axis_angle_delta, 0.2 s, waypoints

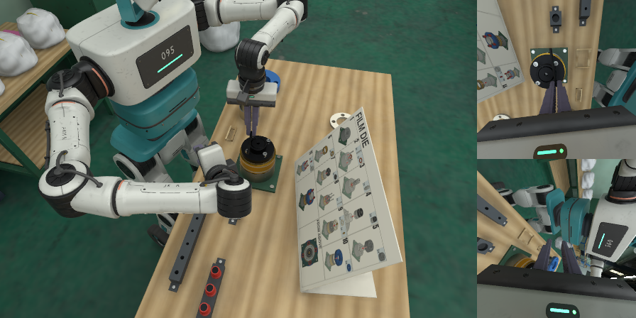R 369 -150 233, -75 43 -50, -44 25 86, 26. L 394 46 166, 0 0 -100, -89 -46 0, 5. Base. Camera 734 -472 824, -37 49 -79, 82 58 -3

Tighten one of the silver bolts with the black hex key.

right position: 0.0 0.0 0.0
left position: 0.1 0.1 0.1; rotation: 0.00 0.00 1.00 26.6; gripper: 0.0
base: 0.0 0.0 0.0
